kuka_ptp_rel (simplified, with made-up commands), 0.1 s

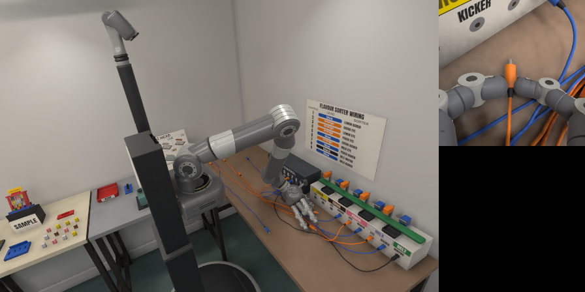R joints 31 67 29 120 72 -82 82, 568 -177 10, 42 -61 -67, -73 -67 16, 6, tips 0 -17 158, 30 124 158, 0 12 161, -30 123 158. Torso joints 844. Base. Camera -148 -779 882, 36 82 -45, 88 -46 -14

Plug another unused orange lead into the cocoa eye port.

GRIP(0.0)
SET_thumb({thumb_x 0.0, thumb_y 1.0, thumb_z -0.5})
SET_index({index_x 0.0, index_y -3.0, index_z 3.0})
SET_middle({middle_x 0.0, middle_y -1.8, middle_z -0.8})
SET_ring({ring_x 0.0, ring_y -4.6, ring_z 3.7})
